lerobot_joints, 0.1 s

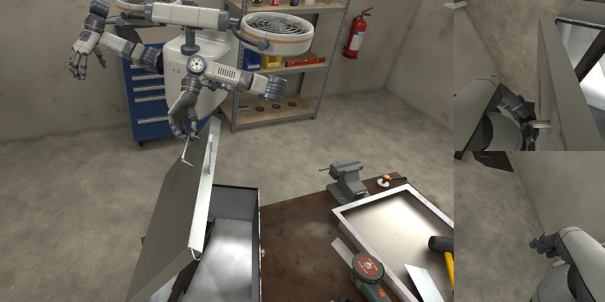R joints 145 77 -90 123 -77 102 -132, 321 -254 1289, 0 0 -100, 100 0 0, 96, tips 15 -12 123, 21 106 124, 4 106 125, -13 107 122, -28 104 102. L joints 120 57 -90 121 -101 91 135, 451 234 1242, 62 64 -45, -23 69 68, 0, tips 14 -43 122, 20 -48 123, 5 -57 125, -13 -51 121, -27 -53 109. Torso joints 658. Camera 1123 612 1815, -73 -28 -63, -41 91 7
{"right_j1.pos": 145.0, "right_j2.pos": 77.0, "right_j3.pos": -89.8, "right_j4.pos": 123.2, "right_j5.pos": -76.5, "right_j6.pos": 102.5, "right_j7.pos": -132.2, "right_grip.pos": 100, "right_thumb_x.pos": 15.0, "right_thumb_y.pos": -12.0, "right_thumb_z.pos": 123.1, "right_index_x.pos": 21.1, "right_index_y.pos": 105.6, "right_index_z.pos": 124.2, "right_middle_x.pos": 3.9, "right_middle_y.pos": 106.3, "right_middle_z.pos": 125.3, "right_ring_x.pos": -12.5, "right_ring_y.pos": 106.7, "right_ring_z.pos": 121.6, "right_little_x.pos": -28.1, "right_little_y.pos": 104.4, "right_little_z.pos": 102.2, "left_j1.pos": 120.4, "left_j2.pos": 56.8, "left_j3.pos": -90.1, "left_j4.pos": 120.6, "left_j5.pos": -100.9, "left_j6.pos": 90.8, "left_j7.pos": 135.4, "left_grip.pos": 0, "left_thumb_x.pos": 13.6, "left_thumb_y.pos": -43.3, "left_thumb_z.pos": 122.0, "left_index_x.pos": 20.1, "left_index_y.pos": -48.4, "left_index_z.pos": 123.1, "left_middle_x.pos": 5.1, "left_middle_y.pos": -56.7, "left_middle_z.pos": 124.5, "left_ring_x.pos": -13.0, "left_ring_y.pos": -50.5, "left_ring_z.pos": 120.6, "left_little_x.pos": -27.2, "left_little_y.pos": -53.1, "left_little_z.pos": 109.2, "t1.pos": 658.5}

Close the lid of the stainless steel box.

{"right_j1.pos": 145.0, "right_j2.pos": 77.1, "right_j3.pos": -89.8, "right_j4.pos": 123.2, "right_j5.pos": -76.7, "right_j6.pos": 102.5, "right_j7.pos": -132.4, "right_grip.pos": 100, "right_thumb_x.pos": 14.9, "right_thumb_y.pos": -12.0, "right_thumb_z.pos": 123.1, "right_index_x.pos": 21.1, "right_index_y.pos": 105.6, "right_index_z.pos": 124.3, "right_middle_x.pos": 3.9, "right_middle_y.pos": 106.3, "right_middle_z.pos": 125.3, "right_ring_x.pos": -12.6, "right_ring_y.pos": 106.7, "right_ring_z.pos": 121.6, "right_little_x.pos": -28.2, "right_little_y.pos": 104.3, "right_little_z.pos": 102.2, "left_j1.pos": 117.4, "left_j2.pos": 72.3, "left_j3.pos": -88.2, "left_j4.pos": 125.6, "left_j5.pos": -100.4, "left_j6.pos": 84.3, "left_j7.pos": 131.6, "left_grip.pos": 0, "left_thumb_x.pos": 21.6, "left_thumb_y.pos": -77.7, "left_thumb_z.pos": 100.8, "left_index_x.pos": 19.5, "left_index_y.pos": -31.8, "left_index_z.pos": 113.9, "left_middle_x.pos": 5.1, "left_middle_y.pos": -46.0, "left_middle_z.pos": 119.5, "left_ring_x.pos": -11.6, "left_ring_y.pos": -45.2, "left_ring_z.pos": 118.7, "left_little_x.pos": -27.1, "left_little_y.pos": -53.0, "left_little_z.pos": 109.1, "t1.pos": 658.5}
